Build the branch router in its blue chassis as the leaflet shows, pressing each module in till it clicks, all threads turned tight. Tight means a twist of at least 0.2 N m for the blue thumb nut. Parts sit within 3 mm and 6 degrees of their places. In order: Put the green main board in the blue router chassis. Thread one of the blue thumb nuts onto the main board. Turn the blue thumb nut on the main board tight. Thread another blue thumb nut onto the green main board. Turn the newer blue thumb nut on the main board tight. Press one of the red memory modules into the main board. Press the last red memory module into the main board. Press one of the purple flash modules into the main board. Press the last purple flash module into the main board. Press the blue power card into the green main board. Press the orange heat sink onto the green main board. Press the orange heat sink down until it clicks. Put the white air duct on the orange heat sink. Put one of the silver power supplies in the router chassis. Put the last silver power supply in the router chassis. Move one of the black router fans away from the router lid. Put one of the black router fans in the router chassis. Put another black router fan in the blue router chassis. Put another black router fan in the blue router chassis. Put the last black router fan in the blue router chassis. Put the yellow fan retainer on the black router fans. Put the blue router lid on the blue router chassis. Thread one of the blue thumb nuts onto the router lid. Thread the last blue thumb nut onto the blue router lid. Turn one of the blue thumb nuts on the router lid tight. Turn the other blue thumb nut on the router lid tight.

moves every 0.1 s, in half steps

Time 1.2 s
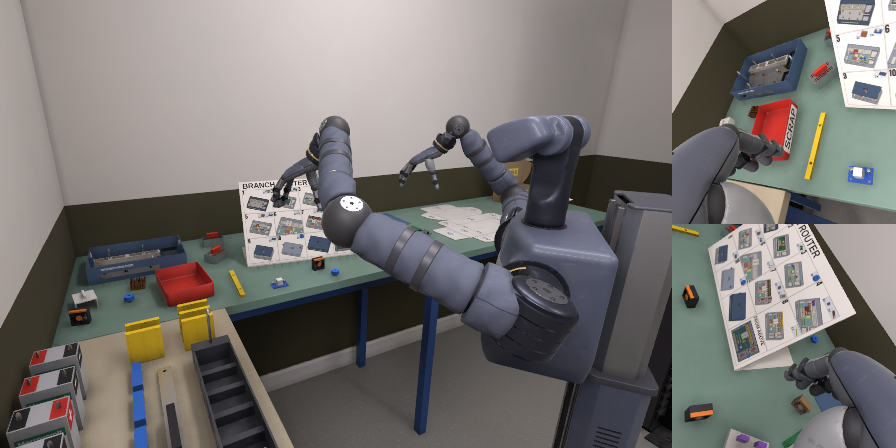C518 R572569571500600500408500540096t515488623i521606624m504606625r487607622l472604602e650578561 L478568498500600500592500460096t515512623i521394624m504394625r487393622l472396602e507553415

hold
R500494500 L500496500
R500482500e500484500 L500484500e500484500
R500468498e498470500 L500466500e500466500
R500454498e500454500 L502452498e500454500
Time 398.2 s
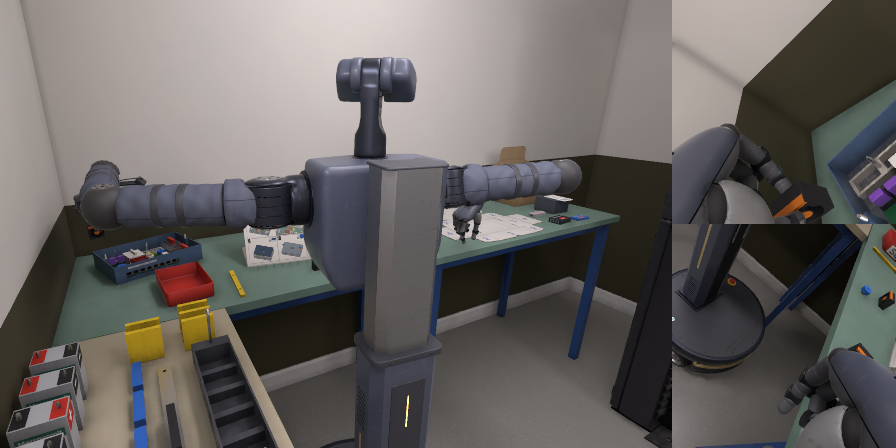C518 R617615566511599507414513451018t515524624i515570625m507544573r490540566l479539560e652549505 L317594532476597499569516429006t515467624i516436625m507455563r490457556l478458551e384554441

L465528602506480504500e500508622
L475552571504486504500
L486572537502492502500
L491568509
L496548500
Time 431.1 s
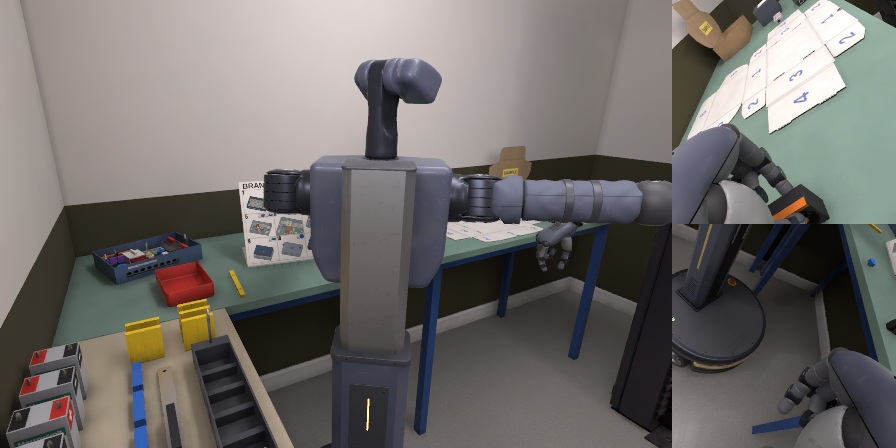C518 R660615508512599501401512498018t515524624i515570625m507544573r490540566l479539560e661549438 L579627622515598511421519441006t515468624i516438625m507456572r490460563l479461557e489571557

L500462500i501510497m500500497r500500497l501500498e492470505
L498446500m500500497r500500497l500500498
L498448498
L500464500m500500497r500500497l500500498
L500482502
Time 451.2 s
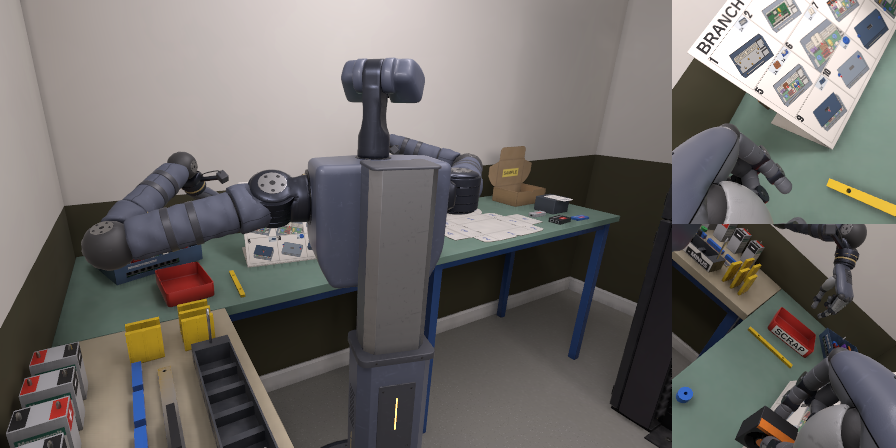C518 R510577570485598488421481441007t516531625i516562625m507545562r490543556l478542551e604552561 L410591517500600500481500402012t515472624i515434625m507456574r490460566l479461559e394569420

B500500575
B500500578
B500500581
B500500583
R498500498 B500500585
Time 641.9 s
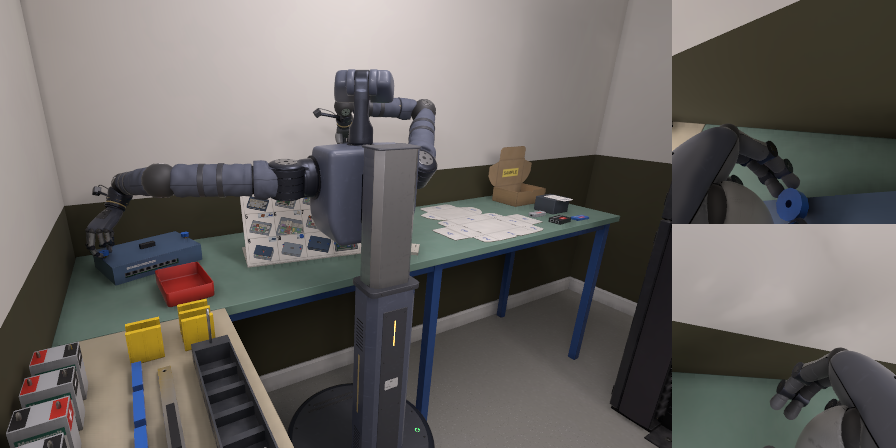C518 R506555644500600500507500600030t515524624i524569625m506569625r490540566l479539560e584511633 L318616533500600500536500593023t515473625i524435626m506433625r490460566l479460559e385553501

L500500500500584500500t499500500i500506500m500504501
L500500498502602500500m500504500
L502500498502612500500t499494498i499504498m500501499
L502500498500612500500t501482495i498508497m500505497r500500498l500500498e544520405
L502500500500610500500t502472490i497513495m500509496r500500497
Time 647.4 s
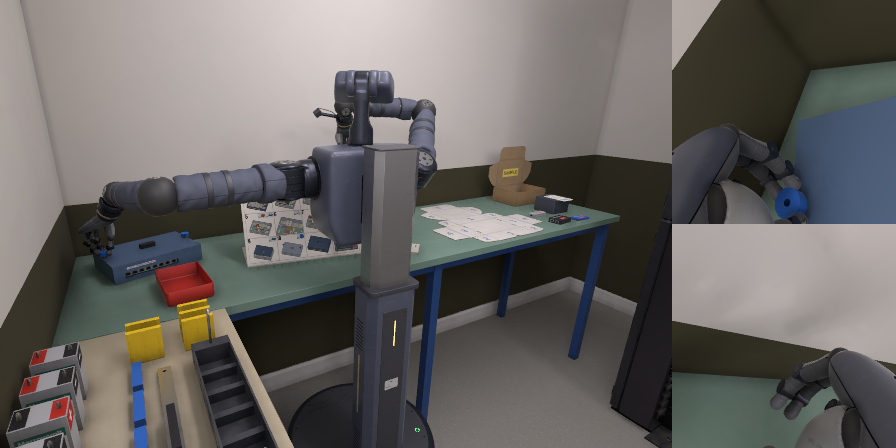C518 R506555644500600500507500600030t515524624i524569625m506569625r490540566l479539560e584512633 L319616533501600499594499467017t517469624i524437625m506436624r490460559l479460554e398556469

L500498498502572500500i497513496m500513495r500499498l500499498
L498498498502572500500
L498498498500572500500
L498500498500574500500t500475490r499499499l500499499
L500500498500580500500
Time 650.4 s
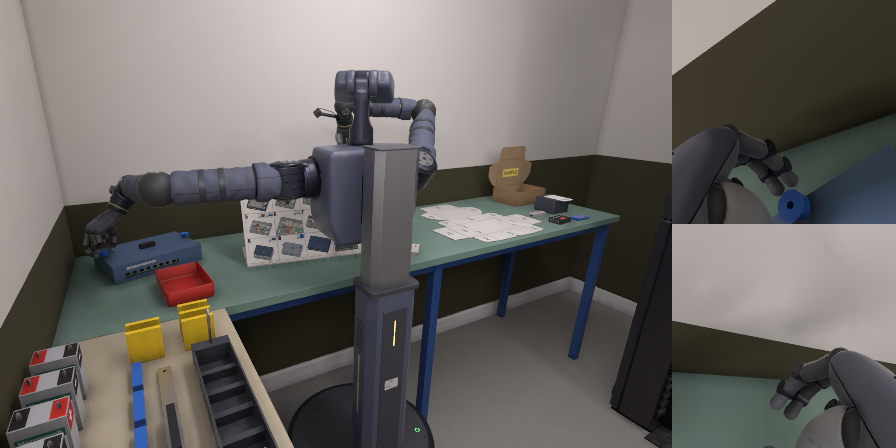C518 R506555644500600500507500600030t515524624i524569625m506569625r490540566l479539560e584512633 L318616532500600501561500579028t515475624i524432625m507431625r490460562l478460555e388556489

L500500500498388498500r500500502l501500502e472502618
L504500500498412498500r500500502
L502496502500456500500r500500502l500500502
Lr500500502l500500502
Lr500500502
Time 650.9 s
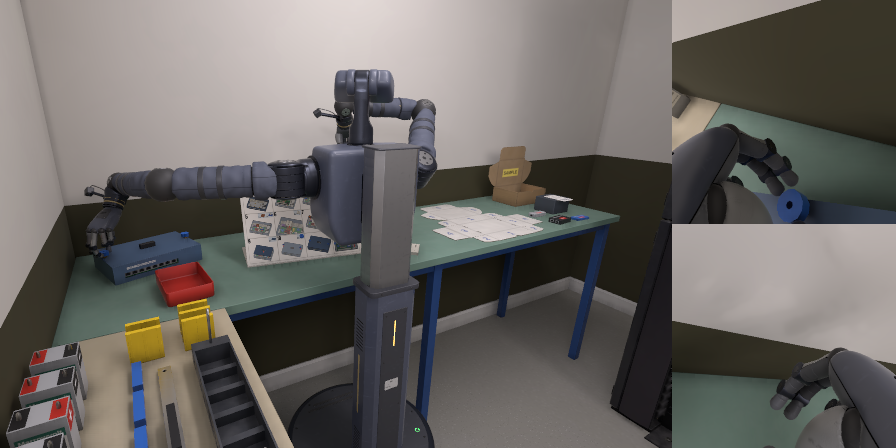C518 R506555644500600500507500600030t515524624i524569625m506569625r490540566l479539560e584511633 L318616532500600500514500599028t515475624i524431625m507431625r490460565l478460558e384557507

hold
L500500500500506500500t500496500i500505500m500505500l501501501
L500500500500516500500
L500500500500536500500t500496500i500505500m500505500
L500500498500558500500t500501500i500505500m500505500
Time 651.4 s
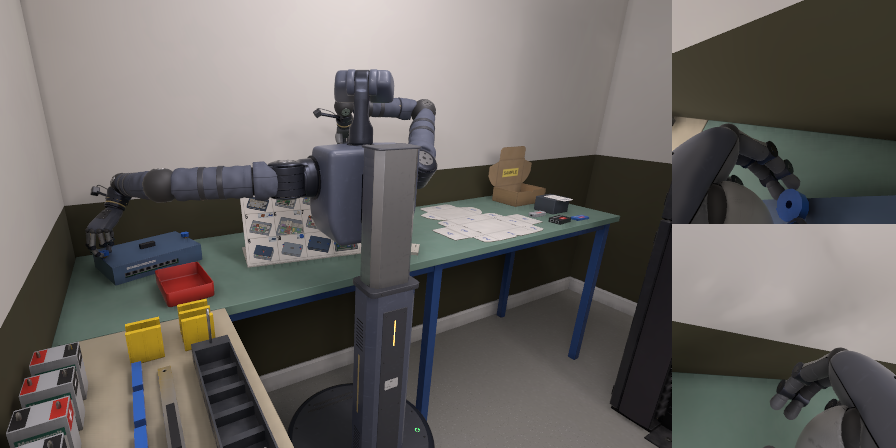C518 R506555644500600500507500600030t515524624i524569625m506569625r490540566l479539560e584511633 L318616532500600500533500594021t515473624i524436626m507436625r490460566l479461559e385556503

L500500498500580500500t500499500i499501500m500501500
L500500498500598500500t500488497i499505498m500504498r500500499l500500499
L500500500500608500500t501476493i498509497m499507496r500500497l500500498
L502500500502612500500t502470489i498512496m499511495l501500497
L502498500502612500500i498512496r500500497e540496412
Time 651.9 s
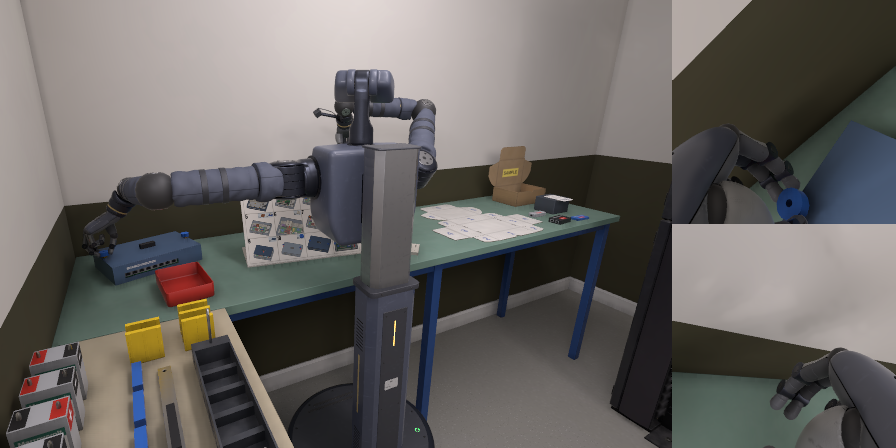C518 R506555644500600500507500600030t515524624i524569625m506569625r490540566l479539560e584511633 L319616532500600500596500529017t516470624i524437625m506438625r490460563l479461557e392555479

L500498498502610500500i498515495m500513495r500500497l501499497
L500498498502600500500t501474490r500500497
L500498500502586500500r500500497l500500498
L500500500500576500500r500500497l500500498
L502498500500572500500
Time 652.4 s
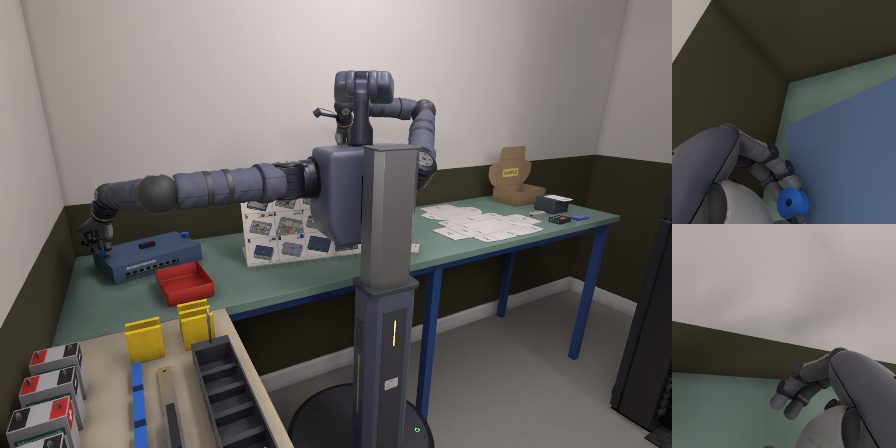C518 R506555644500600500507500600030t515524624i524569625m506569625r490540566l479539560e584512633 L318616532500600499586500448017t515469624i525437625m506437625r491460559l479460553e399554468

L502498498502570500500
L500500498502570498500m499514494r499499498l500499499
L500500498500572498500
L502500498500578498500
L502500498500584498500r500499499l500499499
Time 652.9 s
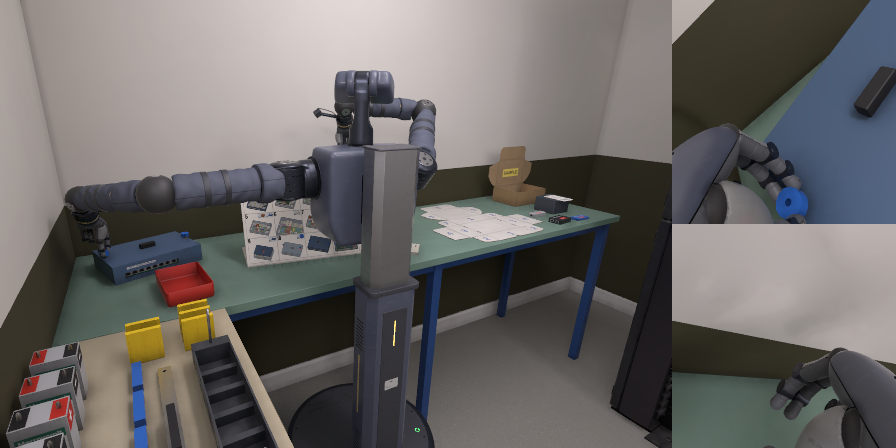C518 R506555644500600500507500600030t515524624i524569625m506569625r490540566l479539560e584512633 L318616532500600500534500406017t515469624i525437625m505437625r490459557l479459552e395556474

L502498500500568500500
L502498500500534500500
Lt502478492i497513496m500512495r500499499
Lt501483495i498511497m501510496
Lt502481494i498512496r500499499
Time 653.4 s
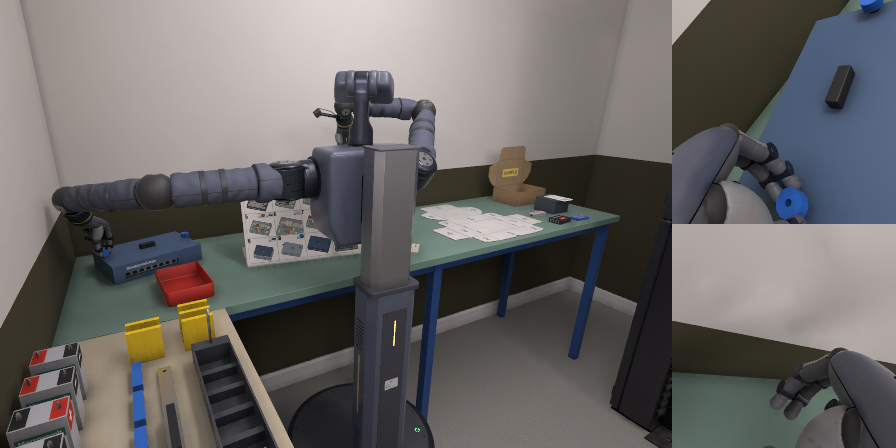C518 R506555644500600500507500600030t515524624i524569625m506569625r490540566l479539560e584512633 L318616532499600500511500401017t514470624i524437626m506437625r490458556l478459551e391556482

L502498498500494498500t501490497i499506498m500506498
L502498498500484498500t500499500i500499500m499500500r500501500
L502500496500464500500t501501500i500498500m499499500
L502500496498440500500t501502500i500497500m499498500
L500500498500428500500t501503500i500496500m500497500
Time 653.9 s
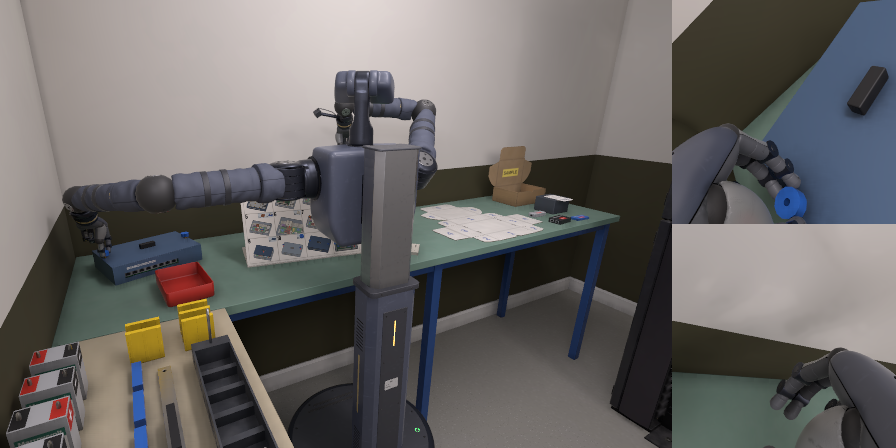C518 R507555644500600500507500600030t515524624i524569625m506569625r490540566l479539560e584512633 L319616532500600499542499409022t514472624i525434626m505434626r490459556l478459551e394556475

Re500500502 L498500498500426500500t500504500i499496500m500497500e525498458
L500500500500428500500m500498500
L500498504502430500500
L502498502500430500500r500500503l501502502
L500498500500430500500t501500500m501500499r500501503l500502505
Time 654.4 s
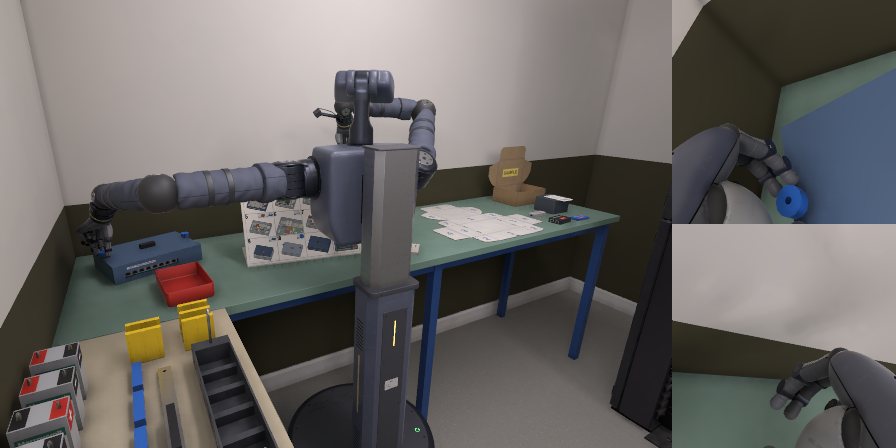C518 R506555644500600500507500600030t515524624i524569625m506569625r490540566l479539560e584512633 L319616532501600500589499454028t514475624i524431626m505432626r490459558l479460552e399554468

L500500500500426500500i500501500r500501507l501502505
L498500502500416502500l500501503
L498500502500406502500l500500502
L498498502500398500500r500500502l500500502
L498500500500390500500r500500502
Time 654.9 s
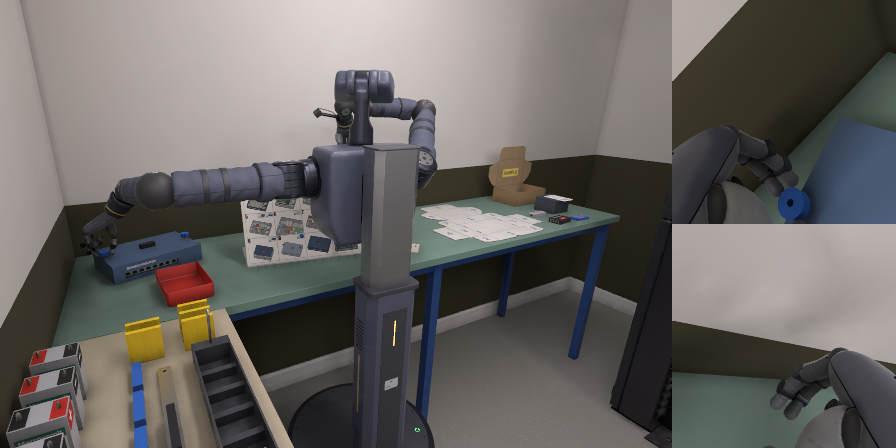C518 R506555644500600500507500600030t515524624i524569625m506569625r490540566l479539560e584512633 L318616532500600501594500535028t515475624i524432626m506432625r490460564l478461558e394554476

L500500500500388500500l501500502
L500500500498386500500r500500502e461514602
L500500500498386498500
L500498502500390498500l500500501
L504502502500424498500
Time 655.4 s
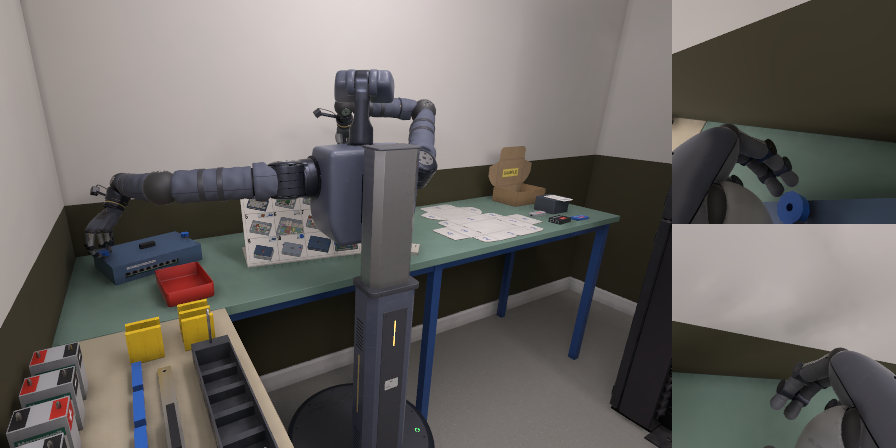C518 R506555644500600500507500600030t515524624i524569625m506569625r490540566l479539560e584512633 L318616532500600501521499598028t515475624i524432626m506432625r490460566l479461559e385558502

hold
L502500498498494500500
hold
Lt500498500i500503500m500502500
L500500500500510500500t500500501i500506500m500504500
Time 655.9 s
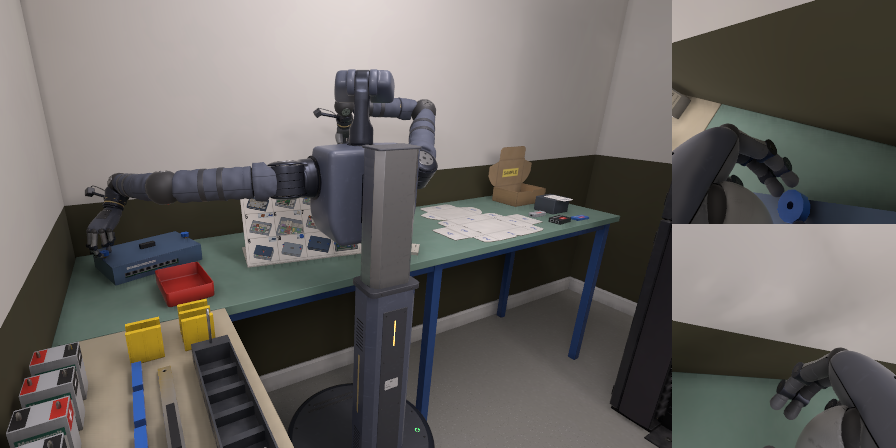C518 R506555644500600500507500600030t515524624i524569625m506569625r490540566l479539560e584512633 L318616532500600500515500599027t515475624i524433626m506433625r490460566l479461560e384559507

L500500500500522500500t499500500i500506500m500504500
L500498498500542500500t500501500i500506500m500504500
L500498498500564500500i500506500m500504501
L500500500502586500500i500501500m500504501
L500500502502602498500m500505500
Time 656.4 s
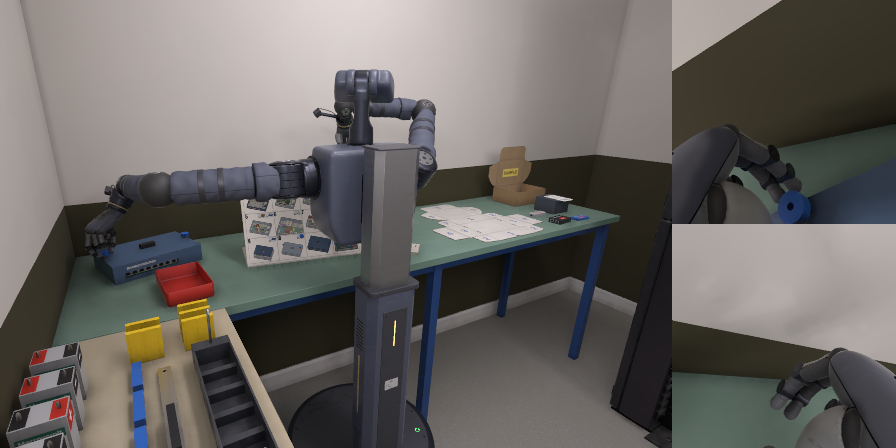C518 R506555644500600500507500600030t515524624i524569625m506569625r490540566l479539560e584512633 L318616532500600500566500575022t515476625i524438626m506439626r490460566l479461560e387557493

L502500502500610498500i499500499
L502498502500612500500t500489498i499509498m500504498r500500499l500500499
Re498500500 L502498502502610500500t501480495i498514496m500508496r500500497l500500497e539492420
L502498504502606500500t503472491i497519494m500512494l501500497
L504498504502594500500t503474491i496519493m499512494r500500497
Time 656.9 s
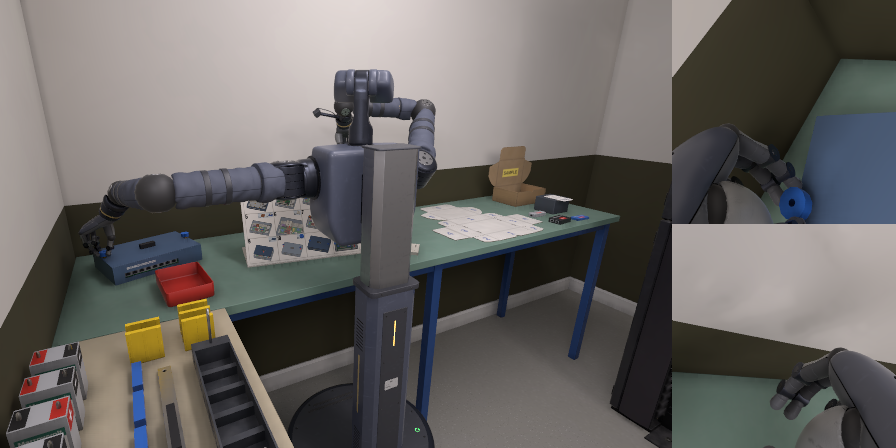C518 R506555644500600500507500600030t515524624i524569625m506569625r490540566l479539560e584512633 L318616532500600499599500486016t514470624i525438627m507441625r490460564l479461557e396554471

L504498502502582500500m499512493r500500497l501499497
L504498502502576500500t504476491i496520492m499513493
L506498502500572498500r500500497
L506498502500570498500r500500497l500500498
L506498502500570498500
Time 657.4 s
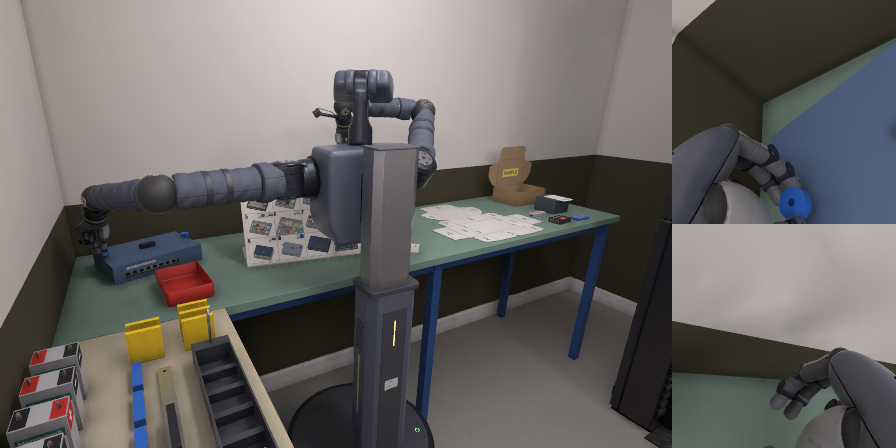C518 R506555644500600500507500600030t515524624i524569625m506569625r490540566l479539560e584512633 L318616532500600500568500426015t514470624i524437626m506441625r491460560l479460554e398554469

L508498501500572498500r500499497l500500498
L508500501500580498500
L508500501500584498500
L508498499500562498500t506476491r499499499l500499499
L508496499500528498500
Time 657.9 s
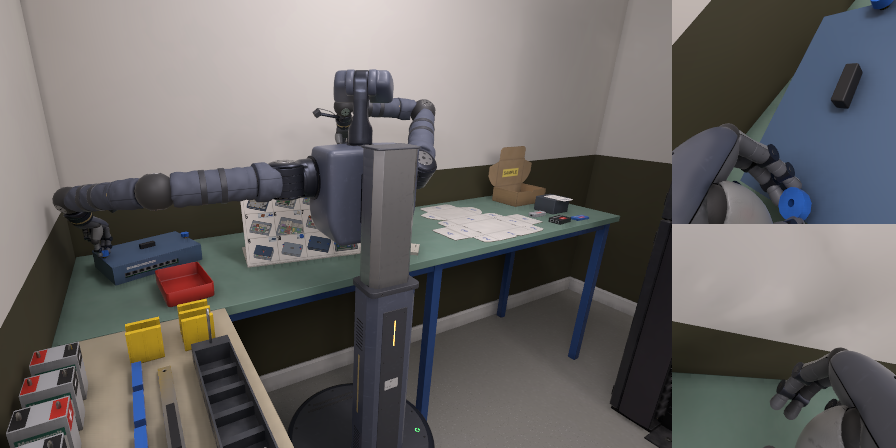C518 R506555644500600500507500600030t515524624i524569625m506569625r490540566l479539560e584512633 L317617533499600500513500401015t514470624i524438626m506442625r490459557l479459552e391556481

L508496497500508498500
Lm499512494r500499499l500499499
hold
Lt506478492i497518493m500511494
L506498496498492498500t503490498i499508498m500505498
L506498496498480498500t500501500i500499500m501500500r500501501l500501501
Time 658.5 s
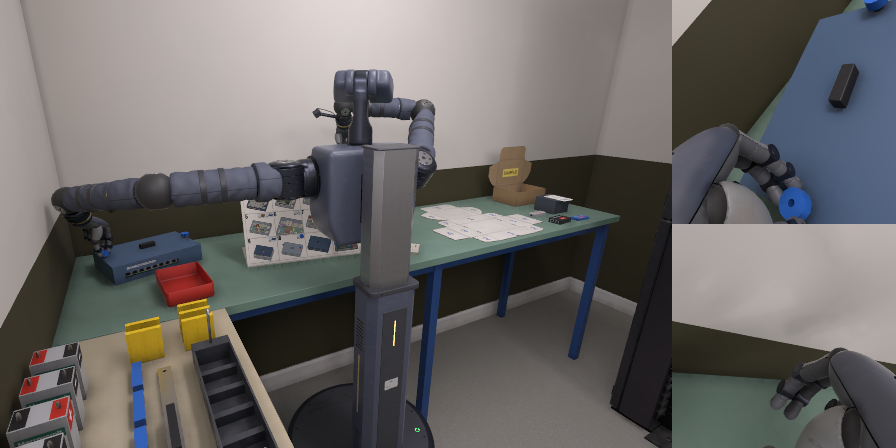C518 R506555644500600500507500600030t515524624i524569625m506569625r490540566l479539560e584512633 L317617533499600500513501401016t514471624i525438626m506441625r490458556l478458551e391556482

L508498497500460498500t500502500i499498500m500498500
L506500496500438498500t501503500i499497500m500498500
L504500496500426498500t501504500i500496500m500498499e529500448
L502500496500426498500t501505500i500493499m500495499r500501502l501500502
L502500498500426498500t501502500i499495499m500495499r500500504l500500502
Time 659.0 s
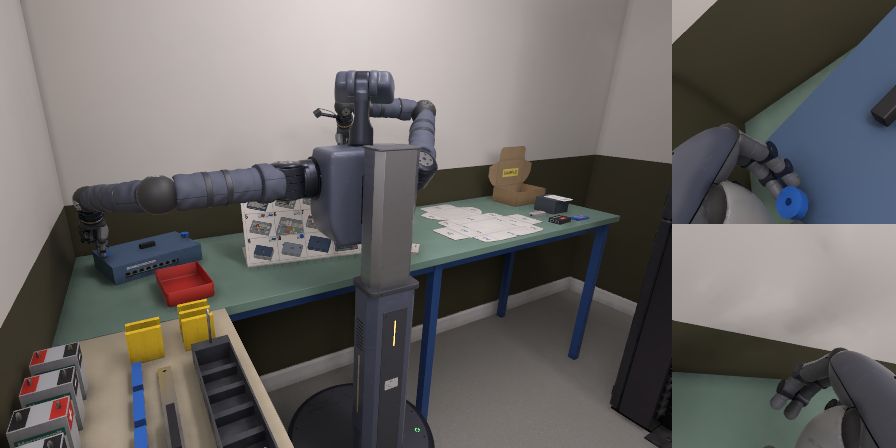C518 R507555644500600500507500600030t515524624i524569625m506569625r490540566l479539560e584512633 L318616532500600500561500421027t514475624i525432626m506434626r490459557l478459552e397555470

L502498500500428498500i499498499m500496499r500501503l501501505
L500498502500430500500i500501500m500498500r500500506l500501503e502494494
L500500502500430500500t501499500i500502500m501500500
L498500502500424500500l500500502
L498500500500414500500r500500502
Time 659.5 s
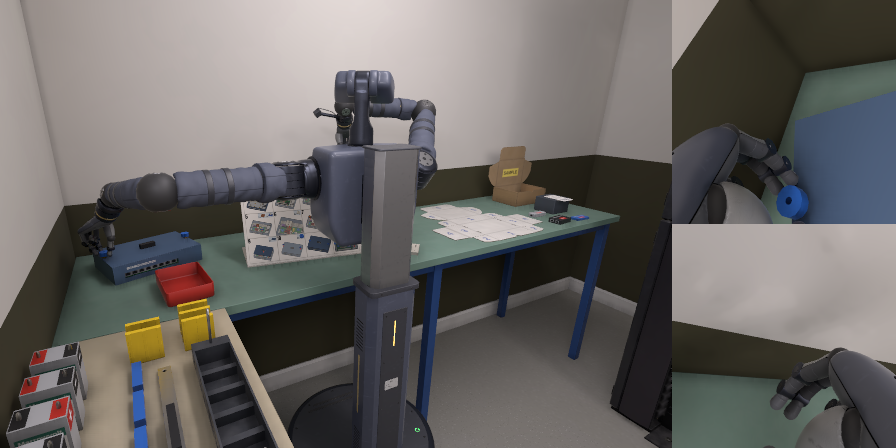C518 R506555644500600500507500600030t515524624i524569625m506569625r490540566l479539560e584512633 L319616532501600500597499476029t515475624i524431626m507431625r490460564l478460556e398553469

L498498500500404502500
L500500500500396500500l500500502
L500500502500390500500
L500500500498386500500
L500500500498386498500l501501501e463512606
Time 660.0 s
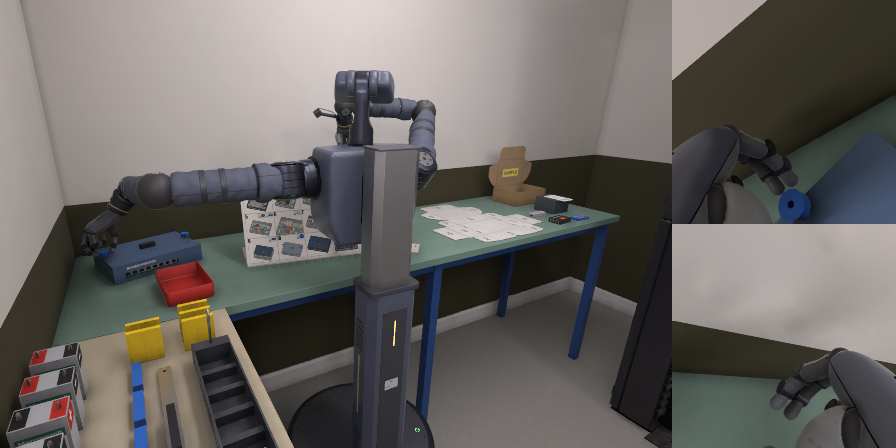C518 R506555644500600500507500600030t515524624i524569625m506569625r490540566l479539560e584512633 L318616532499600501576500565029t515475624i524431626m507431625r490460566l478460559e389556486

L500502500498388498500
L502500502498394498500
L504502502500432498500t500499501
hold
Lm499501500
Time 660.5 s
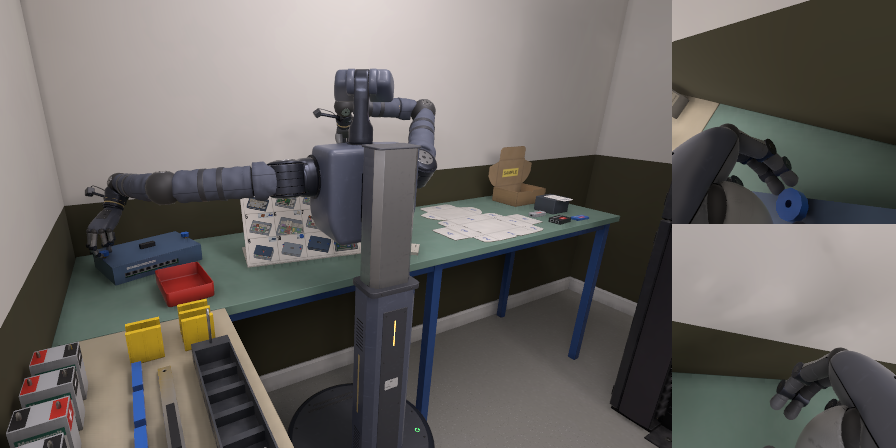C518 R506555644500600500507500600030t515524624i524569625m506569625r490540566l479539560e584511633 L318616533500600500515500599029t515475625i524431626m507431625r490460566l479461560e384559507

L502498496500500500500
hold
L500500500498502500500t500494500i500505500m500503501
L498500502498510500500t500493500i500506500m500504501
L500500500500524500500t500498499i500506500m500505500
